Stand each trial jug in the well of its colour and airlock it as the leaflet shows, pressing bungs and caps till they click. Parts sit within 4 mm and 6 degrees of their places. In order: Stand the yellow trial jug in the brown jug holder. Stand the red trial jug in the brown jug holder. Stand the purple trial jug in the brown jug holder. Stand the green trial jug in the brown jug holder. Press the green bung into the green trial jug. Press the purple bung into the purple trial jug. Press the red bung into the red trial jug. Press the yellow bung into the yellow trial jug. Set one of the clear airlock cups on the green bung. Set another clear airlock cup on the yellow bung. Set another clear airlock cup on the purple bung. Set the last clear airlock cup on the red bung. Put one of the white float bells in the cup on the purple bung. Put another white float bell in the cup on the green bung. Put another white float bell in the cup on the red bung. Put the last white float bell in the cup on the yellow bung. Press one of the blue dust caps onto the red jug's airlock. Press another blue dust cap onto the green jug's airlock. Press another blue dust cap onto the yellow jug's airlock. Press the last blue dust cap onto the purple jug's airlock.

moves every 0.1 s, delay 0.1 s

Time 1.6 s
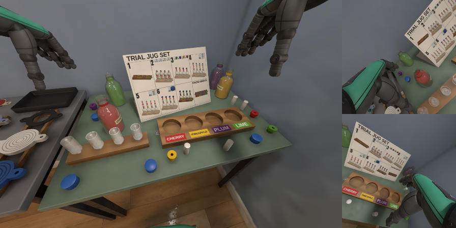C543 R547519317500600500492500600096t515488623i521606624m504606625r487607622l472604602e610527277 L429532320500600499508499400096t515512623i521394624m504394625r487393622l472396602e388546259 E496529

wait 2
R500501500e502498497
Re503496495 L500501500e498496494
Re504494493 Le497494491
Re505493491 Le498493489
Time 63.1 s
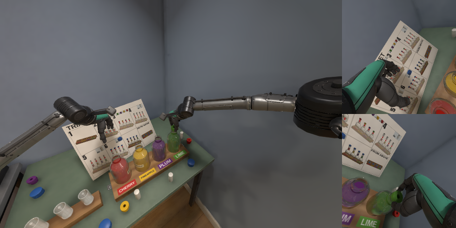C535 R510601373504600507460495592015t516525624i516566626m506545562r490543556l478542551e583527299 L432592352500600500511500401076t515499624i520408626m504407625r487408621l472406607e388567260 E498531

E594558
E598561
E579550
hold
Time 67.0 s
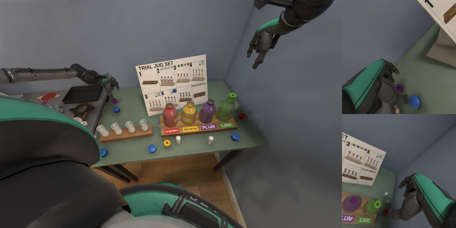C551 R573551357500600500514500599043t515507624i515586626m506544574r490540566l478540559e603505254 L410615385501600500490500401043t515493625i515414626m506456574r490459566l479461560e386528288 E525548

L469536519501497501500
L478532514501497501500
R500500500 L488525508
L496513503
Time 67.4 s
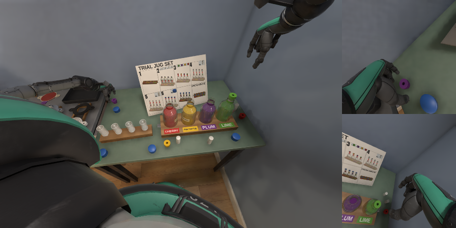C551 R573551357500600500514500599043t515507624i515586626m506544574r490540566l478540559e603505254 L397630392501600500493500400043t515493625i515414626m506456574r490459566l479461560e389544292 E525548

hold
L500499500500500500500
hold
hold
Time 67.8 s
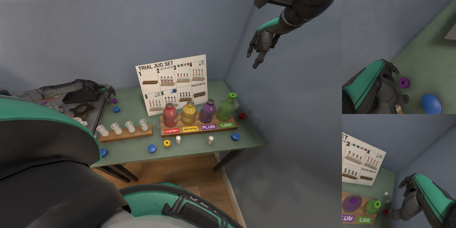C551 R573551357500600500514500599043t515507624i515586626m506544574r490540566l478540559e603505254 L395633393500600500494500400043t515493625i515414626m506456574r490459566l479461560e390548293 E525548

L501509504t500496500i500504500
L501517507t500491500i500510500
L501515505t500489500i500512500
L500507502t500490500i500512500
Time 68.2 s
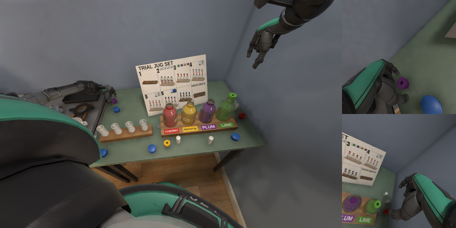C551 R573551357500600500514500599043t515507624i515586626m506544574r490540566l478540559e603505254 L396638395501600500494500400033t515487625i515421626m506456574r490459566l479461560e394553295 E525548

Lt500491500i500512500
Lt500491500i500506500
Lt500490500i500506500
L501498499t501495498i501508498
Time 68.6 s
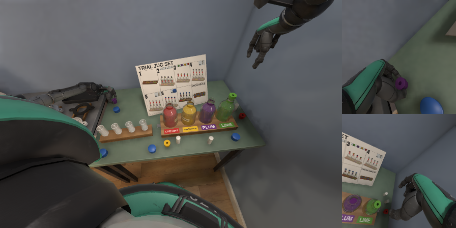C551 R573551357500600500514500599043t515507624i515586626m506544574r490540566l478540559e603505254 L396639395500600500494500400017t515477625i515432626m506456574r490459566l479461560e394554295 E525548

L506489495500501500500t501483495i503522493m500500497r500500497l500500498
L512478489500502500500t503471489i506533486l501500497
L521471479500503500500t504467487i506533485m500500497r500500497
L531471471500505500500t504465487i507534485m500500497r500500497l501499497
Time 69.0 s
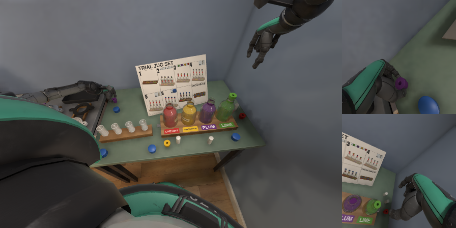C551 R573551357500600500514500599043t515507624i515586626m506544574r490540566l478540559e603505254 L398634393500600500492500400015t515476624i515435625m506456572r490459564l479461558e391548293 E525548

L538474467500506500500m500500497
L541477466499506499500t503466487m500500497r500500497l500500498
L542479466499506499500t503466487m500500497r500500497l500500498
L542479468499506499500t503468488i506531486m500500497l500500498
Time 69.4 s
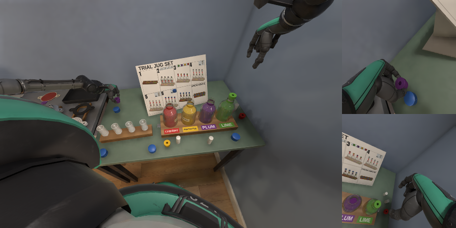C551 R573551357500600500514500599043t515507624i515586626m506544574r490540566l478540559e603505254 L413623380500600501485501401015t515476624i515435625m506456568r490459561l479460555e386529289 E525548

L543478470499507499500t503470490i506530488m500500497r500499497l500499498
L543477471499507500500t502471490i505529488m500500497l500499498
L544477473499506500500t502472491i505528489m500499498
L545477475499506500500t502474491i505527489m500499498r500499499l500499499
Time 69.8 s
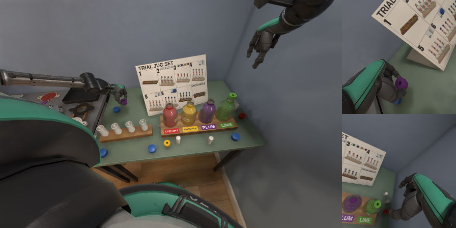C551 R573551357500600500514500599043t515507624i515586626m506544574r490540566l478540559e603505254 L430614367500600501476501403015t515476624i515435625m506456564r490459557l478459552e386518285 E525548

L546477477500507499500
L547477479500507499500t505473491i503528488r500499499
L547477481499507500500t505469489i505530487r500499499
L547477482499507500500t505467488i506532486
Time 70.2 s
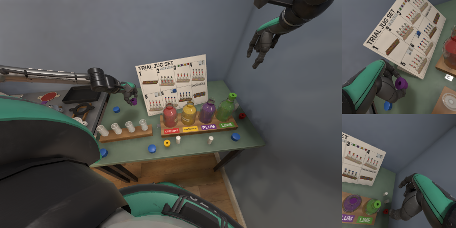C551 R573551357500600500514500599043t515507624i515586626m506544574r490540566l478540559e603505254 L453603357500600501466501406016t515476624i515435625m507455562r490458556l478458551e385518284 E525548

L548477485500506500500t504466487
L549477487500506500500
L549477488500506499500
L549478490500506499500i506533485e521562526
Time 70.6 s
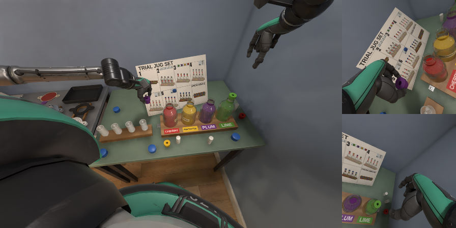C551 R573551357500600500514500599043t515507624i515586626m506544574r490540566l478540559e603505254 L473593351500600500457500410015t515476624i516435625m507455562r490457556l478458551e387535291 E525548

L550482493500507500500e533564530
L553488495500507500500t504468488i506531486e543557532
L554494496499507500500t503470489i506530487
L556498497500507500500t503471490i506529488
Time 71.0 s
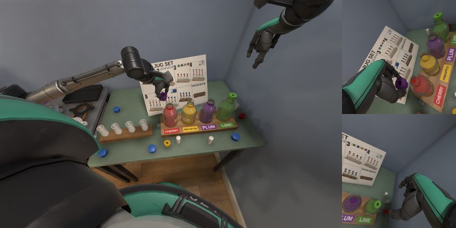C551 R573551357500600500514500599043t515507624i515586626m506544574r490540566l478540559e603505254 L492587348501600500449500414015t515476624i515435625m507455562r490457556l478458551e399554301 E525548

L556499499500507500500i505529488
L556500502500506500500t502472491i505528489
L555500504501506500500
L555501506501507499500t503471490i502529487
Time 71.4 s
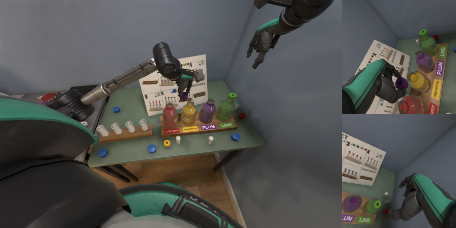C551 R573551357500600500514500599043t515507624i515586626m506544574r490540566l478540559e603505254 L516586348500600499441499419015t515476624i518435626m507455562r490457556l478458551e422566313 E525548

L554502508500507499500t506469489i502532486
L552504509500506499500t507467487i502534484
L542506508501504499500t507467488i505533485
L529508507501503499500t504469489i506531487
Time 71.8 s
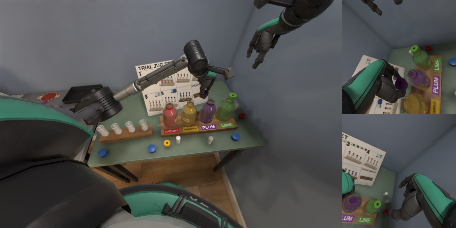C551 R573551357500600500514500599043t515507624i515586626m506544574r490540566l478540559e603505254 L541587352499600499433499426015t516476624i515435625m507455562r490457556l478458551e448568318 E525548

L514506505t503470489i505530487
Lt502471490i505529488
L499500500i505528489
Lt502472491
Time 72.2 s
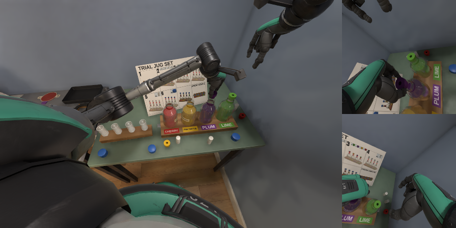C551 R573551357500600500514500599043t515507624i515586626m506544574r490540566l478540559e603505254 L547589353500600500431500428016t516476624i516435625m507455562r490457556l478458551e451568318 E525548

hold
L501502500t504471491i503529488
L501504500
L501506499
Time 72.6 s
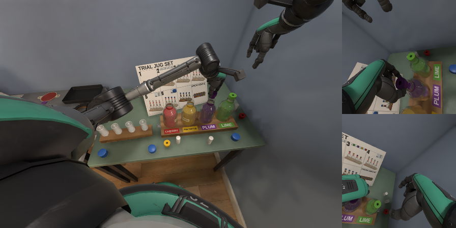C551 R573551357500600500514500599043t515507624i515586626m506544574r490540566l478540559e603505254 L547590353500600500431500427016t515476624i516435625m507455562r490457556l478458551e451568318 E525548

L501506500
L500505500t502472491i505527489
L500505500t502473491i505526490
L500506499t502474491
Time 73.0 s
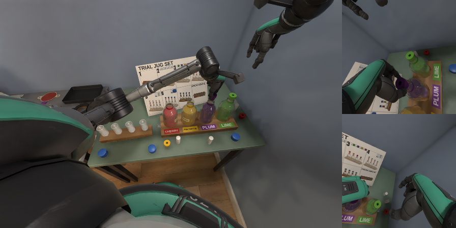C551 R573551357500600500514500599043t515507624i515586626m506544574r490540566l478540559e603505254 L547592353500600500431500427016t516476625i515435625m507455562r490457556l478458551e451569318 E525548

L500506499t502473491i503527489
L500506499t506468488i500533484
L500506500t509467488i495534483
L500506499t514468487i494534482e497499500
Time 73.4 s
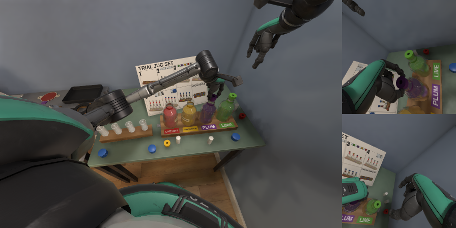C551 R573551357500600500514500599043t515507624i515586626m506544574r490540566l478540559e603505254 L547594353500600500431500427012t509473623i528437626m507455562r490457556l478458551e450570317 E525548

L499506500t513466487i503534484
L499505500t507469489i504529488r499499499l500500499
L500507499t502477493i503522492m500499499
L500508499t500477493m500499500
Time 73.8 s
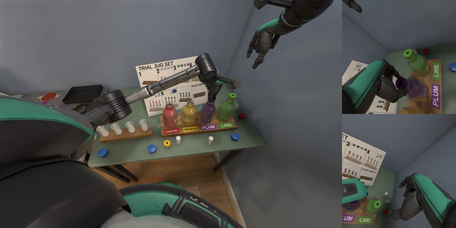C551 R573551357500600500514500599043t515507624i515586626m506544574r490540566l478540559e603505254 L547596354500600500431501427015t520476624i516435625m507455562r490457556l478458551e450570317 E525548

L501500500500500500500t500475492i503525490
L500499500t501474492
Ll501500501
Lt501473492r500500501
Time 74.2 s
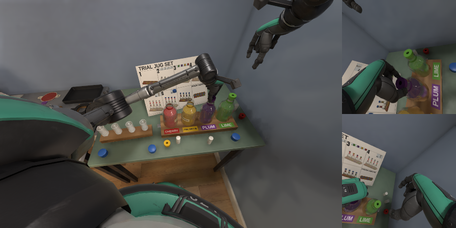C551 R573551357500600500514500599043t515507624i515586626m506544574r490540566l478540559e603505254 L547596354501600500431501427016t519476624i515435625m507454562r489457555l478458550e450570317 E525548

Lt500473492
hold
Lt500476493i504523492
L500501499t500489497i502511497
Lt501500500i500499500
L500502499t500501500
Lt500502500i500499500
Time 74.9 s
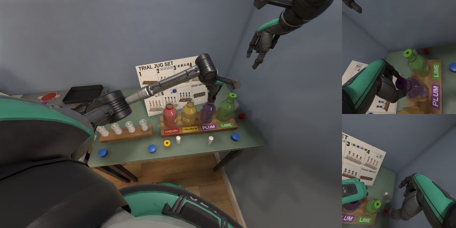C551 R573551357500600500514500599043t515507624i515586626m506544574r490540566l478540559e603505254 L548596353501600500431501427018t518477624i515434626m507454562r490457556l478458551e450570317 E525548

Lt500502500i500499500
Lt500504500i500497500
L500492498500501501500t498508500i500490500m500501505r500502504l501502502
L501481496t498512500i501483499m500501506r500501504l500501503
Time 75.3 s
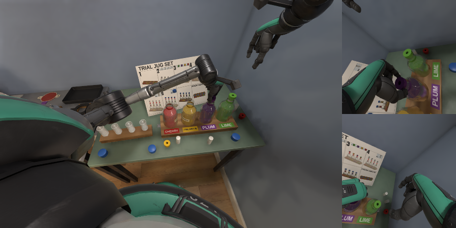C551 R573551357500600500514500599043t515507624i515586626m506544574r490540566l478540559e603505254 L548597353501600500431501427022t519480624i515431626m507454562r490457556l478458551e450570317 E525548

L502471490500502500500t497512500i500484500m500500506r500501504l501502506
L503468485499504500500t498507500i500492500m500500506r500500504l500501504
L502475487m500501505
L501489494m500501504r500500502l500500502
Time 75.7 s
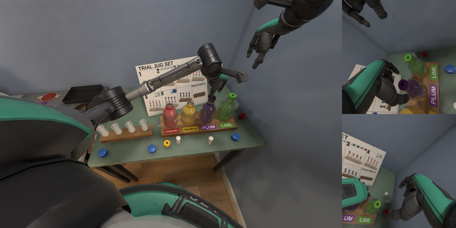C551 R573551357500600500514500599043t515507624i515586626m506544574r490540566l478540559e603505254 L548587350500600500429500430043t516493625i515413626m507455570r490458562l479461557e451567319 E525548

Lr500500502
Ll501500502
L500500500500501500500r500501501
Lr500501501 B500501505
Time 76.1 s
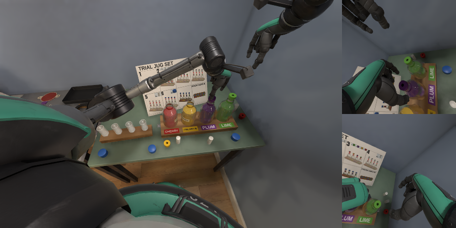C551 R573551357500600500514500599043t515507624i515586626m506544574r490540566l478540559e603505254 L548584348500600500428500430043t515493625i515414625m507456574r490458564l479461559e452566319 E525548

B499503516
Lr500501501 B498505530
B497508543
B496510555
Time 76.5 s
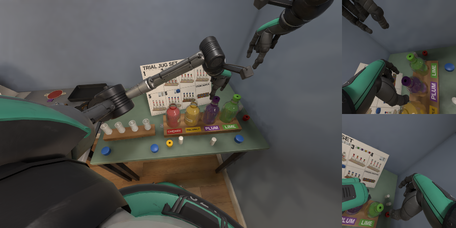C551 R573551357500600500514500599043t515507624i515586626m506544574r490540566l478540559e603505254 L548584348500600500428500431043t515493625i515414625m507456574r490459565l479461559e451566319 E525548

B495512564
B495513571
L499499499 B494514575
B494513575
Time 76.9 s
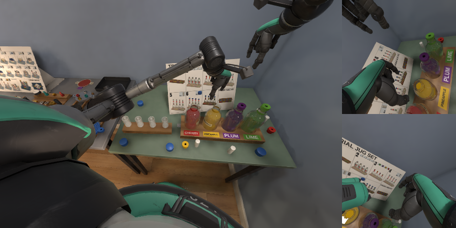C551 R573551357500600500514500599043t515507624i515586626m506544574r490540566l478540559e601505257 L548584348500600500428500431043t515493625i515414625m507456574r490460566l479461559e448566318 E525548

B495513572
B495512567
B496511558
B497508547
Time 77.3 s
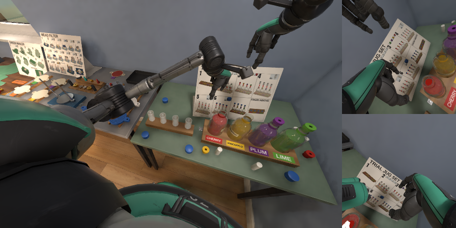C551 R573551357500600500514500599043t515507624i515586626m506544574r490540566l478540559e602505256 L548584348500600500428500431043t515493625i515414625m507456574r490460566l479461559e450567318 E525548

B498506534
B498504519
hold
hold
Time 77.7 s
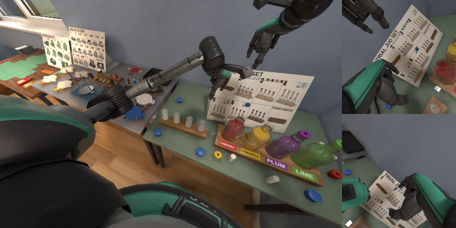C551 R573551357500600500514500599043t515507624i515586626m506544574r490540566l478540559e604505254 L548584348500600500428500431043t515493625i515414625m507456574r490460566l479461559e452567319 E525548

hold
hold
hold
hold
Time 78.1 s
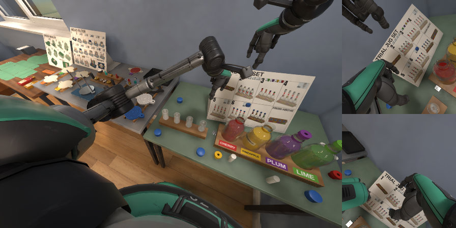C551 R573551357500600500514500599043t515507624i515586626m506544574r490540566l478540559e603505254 L548584348500600500428500431043t515493625i515414625m507456574r490460566l479461559e452566319 E525548

E494500
E471500
E438500
E406500
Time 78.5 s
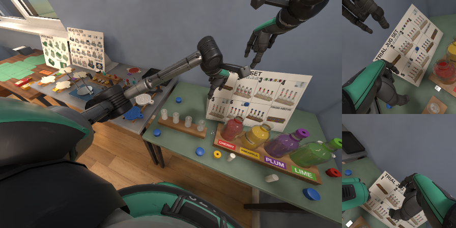C551 R566551361500600500508500600043t515507624i515586626m506544574r490540566l478540559e602505260 L541584351500600500432500427043t515493625i515414625m507456574r490460566l479461559e447566316 E521548

E386499
E385499
E404500
E437500
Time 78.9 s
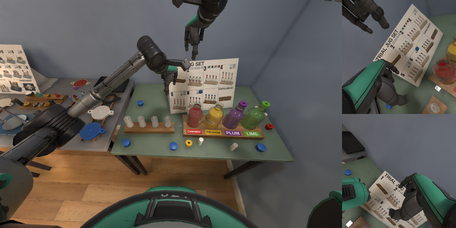C551 R502551376500600500463500593043t515507624i515586626m506544574r490540566l478540559e579505302 L485584356500600500471500404043t515493625i515414625m507456574r490460566l479461559e415566283 E495548

hold
hold
hold
hold
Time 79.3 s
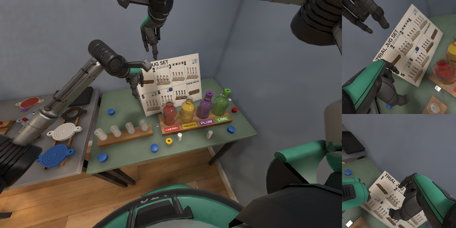C551 R479551375500600500449500586043t515507624i515586626m506544574r490540566l478540559e567505313 L465584352500600500487500401043t515493625i515414625m507456574r490460566l479461559e408566269 E486548

hold
hold
R516508510500502500500 L512510487500504500500
R532516521500505500500 L525521474500507500500
R543521526500506500500 L532528467500509500500
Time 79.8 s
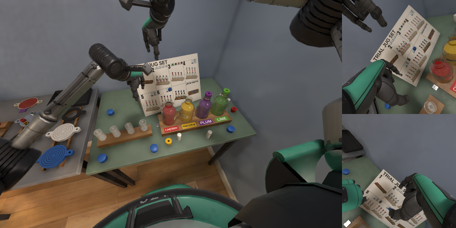C551 R483554378500600500451500587043t515507624i515586626m506544574r490540566l478540559e568506313 L468587348500600500483500401043t515493625i515414625m507456574r490460566l479461559e408567268 E486548

R545521525500506500500e521511498 L533528467500510500500
R546522524500507500500e523510495 L533529466500510500500
R546522522500507500500e521511496 L533528465500510500500
R547524519500507500500e523512494 L533529465500510500500
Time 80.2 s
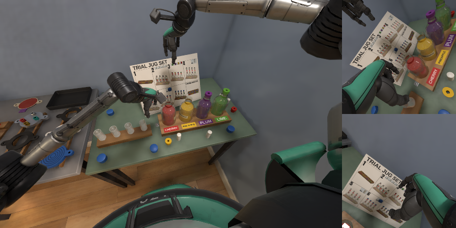C551 R501563388500600500459500591043t515507624i515586626m506544574r490540566l478540559e577511313 L482599334500600500470500405043t515493625i515414625m507456574r490460566l479461559e408575263 E486548

R548524516500507500500e522512494 L533529466500509500500
R549524514500507500500e522510492 L531528467500509500500
R549525511500507500500 L528525471500509500500
R549524509501507499500 L517516482
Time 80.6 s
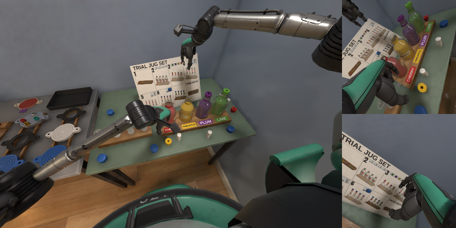C551 R522574395499600500469500595043t515507624i515586626m506544574r490540566l478540559e586516310 L496611320500600501457500410043t515493625i515414625m507456574r490460566l479461559e411582258 E486548

R549525506500507499500
R550525503500508500500
R550525500500508500500
R550525496500507500500e522508485
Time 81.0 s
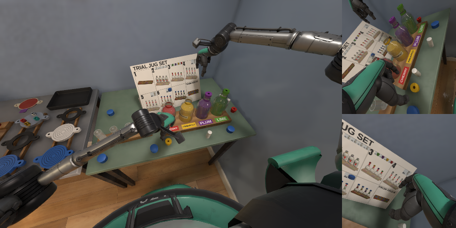C551 R546586398500600500481500598043t515507624i515586626m506544574r490540566l478540559e598523304 L499614317500600500454500411043t515493625i515414625m507456574r490460566l479461559e413584257 E486548

R549524494500507500500e521508483
R549524491500507500500e521508482
R549524488500507500500
R548524486500507499500
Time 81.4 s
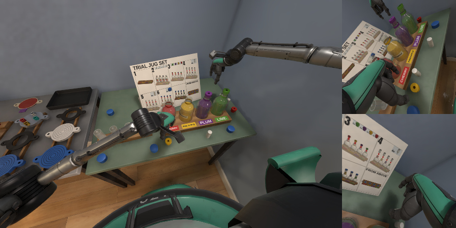C551 R564595395500600500490500599043t515507624i515586626m506544574r490540566l478540559e605525299 L499614317500600500454500411043t515493625i515414625m507456574r490460566l479461559e413584257 E486548

R548524483500507499500
R545526481500507500500
R543529480500507500500
R539534480500506500500
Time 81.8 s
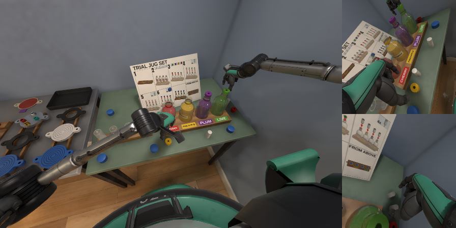C551 R584606388500600500500500600043t515507624i515586626m506544574r490540566l478540559e613530290 L499614317500600500454500411043t515493625i515414625m507456574r490460566l479461559e413584257 E486548

R535538481500505500500
R532540481500505500500
R530540481500504500500
R523536484500503500500
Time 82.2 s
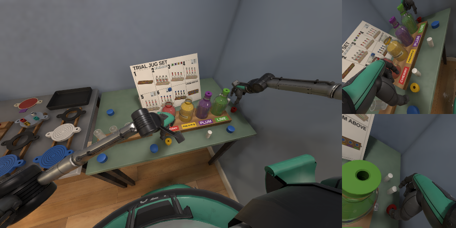C551 R601624379500600500509500600043t515507624i515586626m506544574r490540566l478540559e618535283 L499614317500600500454500411043t515493625i515414625m507456574r490460566l479461559e413584257 E486548

R515530489500502500500
R507517495
hold
hold
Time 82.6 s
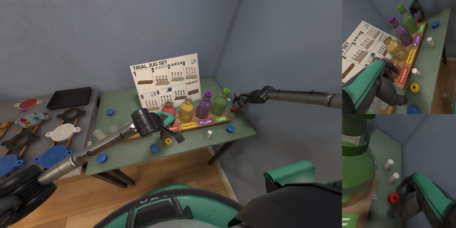C551 R605633376500600500510500599043t515507624i515586626m506544574r490540566l478540559e617537283 L499614317500600500454500411043t515493625i515414625m507456574r490460566l479461559e413584257 E486548

hold
hold
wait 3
R499508501t500506500i500495500 L500521500500506500500
R499516502t500512500i500490500 L501542501500511500500
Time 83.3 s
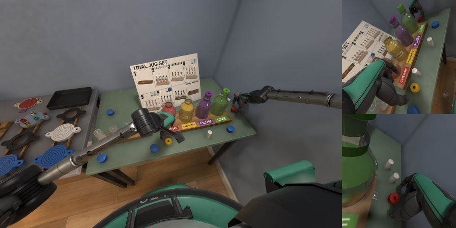C551 R605633376500600500510500599043t515507624i515586626m506544574r490540566l478540559e617537284 L499614317500600501454501411043t515493625i515414625m507456574r490460566l479461559e413584257 E486548

R500514502t500512500i500489500 L500547501500511500500
R500507501t500510500i500488500 L500538501500508500500
Rt500508500i500488500 L500522500500505500500
Rt500508500i500492500
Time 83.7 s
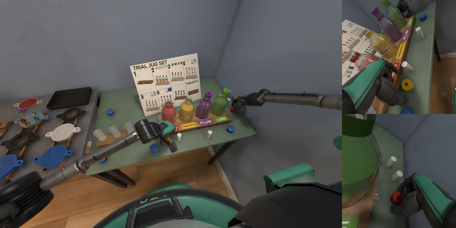C551 R605638377500600500510500599022t515521624i515572626m506544574r490540566l478540559e615538286 L499632317499600500442499419043t515493625i515414625m507456574r490460566l479461559e412586253 E486548

Rt500509500i500494500
R499497500t501504499i501492498 L500500500
R495486503t502516495i503478492m500500497r500501498l501500498
R489473506500499500500t503529489i505467486r500500497
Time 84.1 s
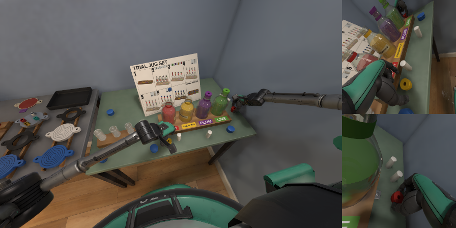C551 R604636377500600500510500599017t515523624i515566625m506544573r490540565l479540559e616538286 L499633317500600500441500419043t515493625i515414625m507456574r490460566l479461559e412586253 E486548

R480462509500498500500t504534487i506468485m500500497r500500497l501500497
R474456511500497500500t504535487i505468486m500500497r500500497
R470454512500496500500m500500497r500500497l500500498
R470454511500496500500m500500497r500500497l500500498
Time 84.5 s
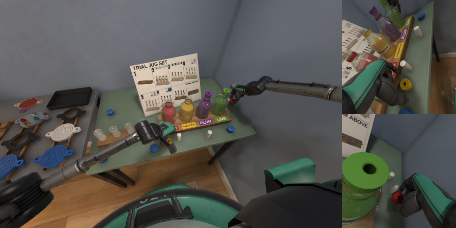C551 R595621381500600500507500600015t515524624i515565625m506544569r490540562l479540556e617535284 L499633318500600500441500419043t515493625i515414625m507456574r490460566l479461559e412586253 E486548

R469455510499496500500t503530489i505470488m500500497r500500497l500500498
R468456510499496500500t503525492i505475491m500500497r500501497l500501498
R465459509500496500500t502521494i503477492m500500497l500501498
R461464508500495500500t502514497i498484495m500500497r500501498l500501498
